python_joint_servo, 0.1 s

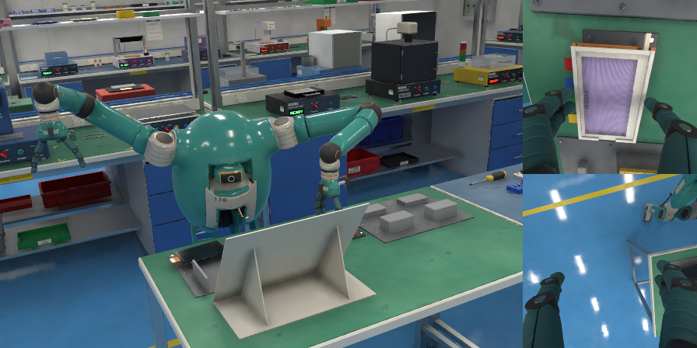R joints 89 146 -56 98 -57 106 77, 221 -575 324, 2 0 -100, 0 100 0, 126, tips 0 -75 146, 12 74 147, -12 74 147. L joints 103 94 -82 130 -83 77 67, 385 291 64, -3 0 -100, 98 17 -3, 100, tips 0 59 146, 12 -58 147, -12 -58 147. Torso joints 404. Base. Camera 1967 -358 824, -91 24 -33, 27 96 -5
right.servo_j([1.554, 2.550, -0.977, 1.717, -0.993, 1.842, 1.337])
right.gripper.move(0.126)
right.move_thumb(0.000, -0.075, 0.146)
right.move_index(0.012, 0.074, 0.147)
right.move_middle(-0.012, 0.074, 0.147)
left.servo_j([1.790, 1.648, -1.430, 2.261, -1.449, 1.346, 1.177])
left.gripper.move(0.100)
left.move_thumb(0.000, 0.059, 0.146)
left.move_index(0.012, -0.058, 0.147)
left.move_middle(-0.012, -0.058, 0.147)
torso.move(0.404)
base.move(0.000, 0.000, 0.000)

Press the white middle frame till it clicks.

right.servo_j([1.555, 2.551, -0.976, 1.716, -0.992, 1.843, 1.336])
left.servo_j([1.846, 1.611, -1.483, 2.256, -1.445, 1.339, 1.206])
left.gripper.move(0.091)
left.move_thumb(0.000, 0.055, 0.145)
left.move_index(0.012, -0.054, 0.147)
left.move_middle(-0.012, -0.054, 0.147)
